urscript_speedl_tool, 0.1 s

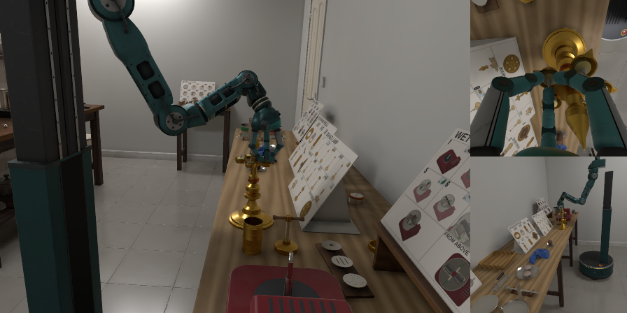R 112 295 1087, 7 100 1, -79 5 60, 17, tips 0 -17 152, 15 8 152, -15 9 152. Base. Camera 535, 1 26 96, 100 -4 0

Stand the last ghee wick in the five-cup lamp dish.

speedl(in_tool([0.000, 0.000, 0.000, 0.00, 0.00, 0.00]), a=5)
rq_move(214)
set_thumb([0.000, 0.000, 0.000])
set_index([0.000, 0.000, 0.000])
set_middle([0.000, 0.000, 0.000])
set_base([0.000, 0.000, 0.00])
